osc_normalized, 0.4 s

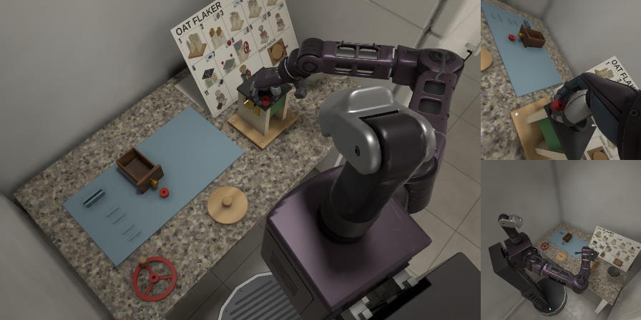R 488 -189 176, 1 0 -100, 70 71 0, 18, tips 9 23 104, 20 51 105, 7 54 106, -9 36 47, -18 35 43. Base. Camera -40 212 1001, 42 -26 -87, -52 -85 0

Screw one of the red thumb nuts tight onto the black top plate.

[0.000, -0.004, 0.000, -0.003, 0.019, -0.380, 0.94, 0.000, 0.000, 0.000, 0.000, 0.000, 0.000, 0.000, 0.000, 0.000, 0.000, 0.000, 0.000, 0.000, 0.000, 0.000, 0.000, 0.000, 0.000]
